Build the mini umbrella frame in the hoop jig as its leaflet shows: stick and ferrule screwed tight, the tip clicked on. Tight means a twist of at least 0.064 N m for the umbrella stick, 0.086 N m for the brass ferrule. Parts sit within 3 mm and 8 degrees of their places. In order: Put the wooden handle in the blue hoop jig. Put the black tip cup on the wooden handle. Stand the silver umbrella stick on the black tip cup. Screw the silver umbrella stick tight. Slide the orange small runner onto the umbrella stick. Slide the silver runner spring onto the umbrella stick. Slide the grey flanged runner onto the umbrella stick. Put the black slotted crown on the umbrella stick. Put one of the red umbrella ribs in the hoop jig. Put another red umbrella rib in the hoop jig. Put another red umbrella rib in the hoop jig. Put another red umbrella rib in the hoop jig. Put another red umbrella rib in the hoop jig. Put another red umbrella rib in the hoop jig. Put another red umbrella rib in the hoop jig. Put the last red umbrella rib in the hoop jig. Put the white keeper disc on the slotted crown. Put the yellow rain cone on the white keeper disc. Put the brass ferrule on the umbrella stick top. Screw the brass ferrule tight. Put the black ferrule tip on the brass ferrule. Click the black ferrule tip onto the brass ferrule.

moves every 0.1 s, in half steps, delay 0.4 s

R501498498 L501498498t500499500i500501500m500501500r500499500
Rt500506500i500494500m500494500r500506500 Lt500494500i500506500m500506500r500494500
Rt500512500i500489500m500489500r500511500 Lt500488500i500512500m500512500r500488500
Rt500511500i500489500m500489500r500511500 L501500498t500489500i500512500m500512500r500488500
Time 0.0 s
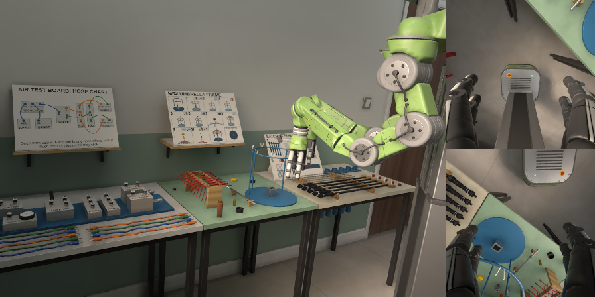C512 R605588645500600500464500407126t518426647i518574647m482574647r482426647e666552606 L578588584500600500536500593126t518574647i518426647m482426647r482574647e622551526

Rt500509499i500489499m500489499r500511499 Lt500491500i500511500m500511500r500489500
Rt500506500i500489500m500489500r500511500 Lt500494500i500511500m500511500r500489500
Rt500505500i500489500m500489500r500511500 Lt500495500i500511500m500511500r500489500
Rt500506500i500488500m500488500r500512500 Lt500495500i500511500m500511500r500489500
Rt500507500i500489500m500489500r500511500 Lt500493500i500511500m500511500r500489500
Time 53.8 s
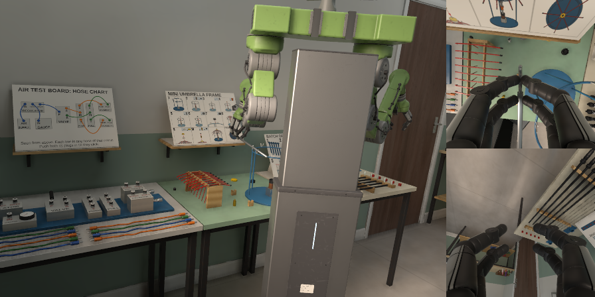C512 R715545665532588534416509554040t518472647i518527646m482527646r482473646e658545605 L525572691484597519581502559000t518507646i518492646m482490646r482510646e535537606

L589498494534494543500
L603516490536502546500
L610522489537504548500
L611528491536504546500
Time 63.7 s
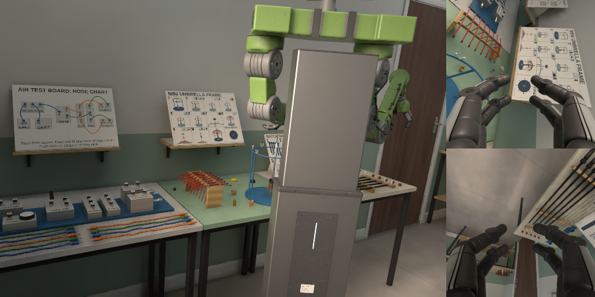C512 R715545665532588534416509554040t518472647i518527646m482527646r482473646e658545605 L557555695414547517462416540030t518523647i518477647m482477646r482523647e565534622

L487498498532462467500
L487500498528456472500
L490502499524450474500
L490502499523448475500
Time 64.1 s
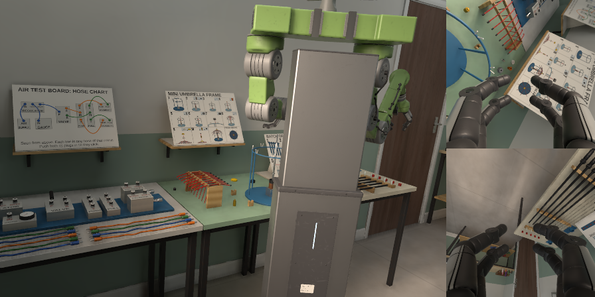C512 R715545665531588534416509554040t518472647i518527646m482527646r482473646e658545605 L555555694426566514434425505030t518523647i518477647m482477646r482523647e561530621

L490502499524448477500
L491504496523448475500
L495506496523448475500
L507518491520448474500
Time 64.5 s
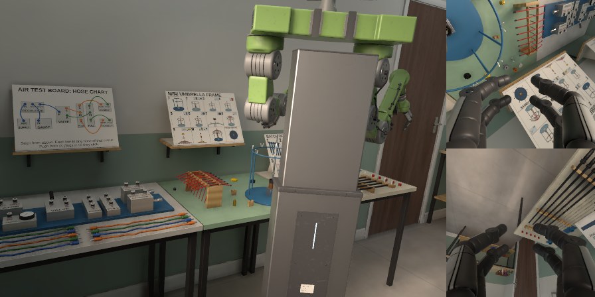C512 R715545665531588534416509554040t518472647i518527646m482527646r482473646e658545605 L553556694438578508425443468030t518523647i518477647m482477646r482523647e557525623

L519530489516448472500
L530540487515446470500
L536544486514448469500
L538546485512448470500
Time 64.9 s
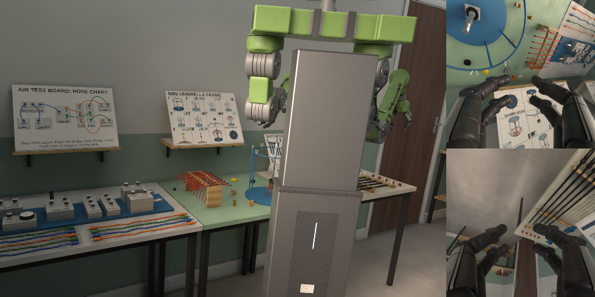C512 R715545665531588534416509554040t518472647i518527646m482527646r482473646e658545605 L553557694451587500436464433030t518523647i518477647m482477646r482523647e554520625

L537546483512448470500e487548486
L537548483512448470500
L535544484513452471500e484554472
L527532487512462477500e487538473
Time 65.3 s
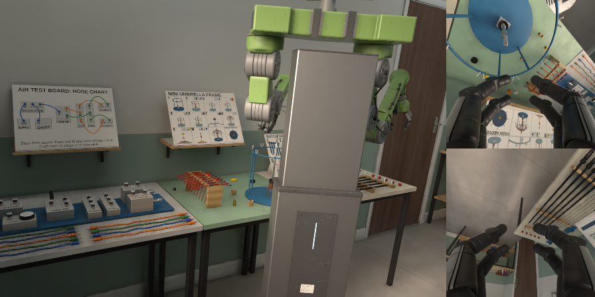C512 R715545665531588534416509554040t518472647i518527646m482527646r482473646e658545605 L559566692471595495461483409030t518523647i518477647m482477646r482523647e551524624

Re495494496 L519522489507474484500
L508512493504486491500
hold
hold
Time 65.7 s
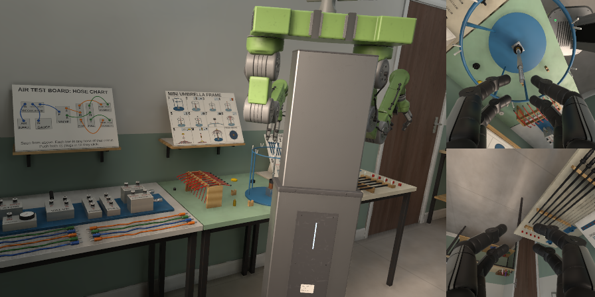C512 R715545665531588534416509554040t518472647i518527646m482527646r482473646e658545605 L568576689493600497495497400030t518523647i518477647m482477646r482523647e549535621

L499498498
hold
hold
L496504498t500495500i500506500m500504500r500495500
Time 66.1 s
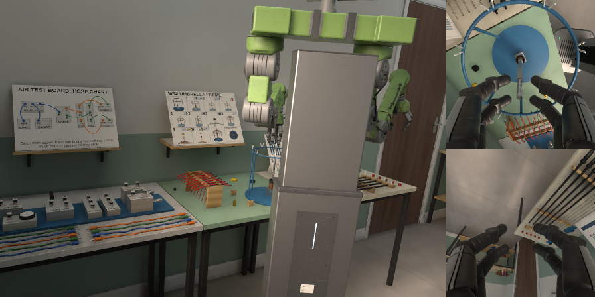C512 R715545665531589534416509554040t518472647i518527646m482527646r482473646e658544604 L571579688501600500507500400030t518523647i518477647m482477646r482523647e547539618

L495512499
L494514501m500504500r500495500
L496512500t500497499i500505498m500504499r500495498
L497506499t500491497i500513495m500512496r500488496
Lt500495500i500505500m500504500r500496500
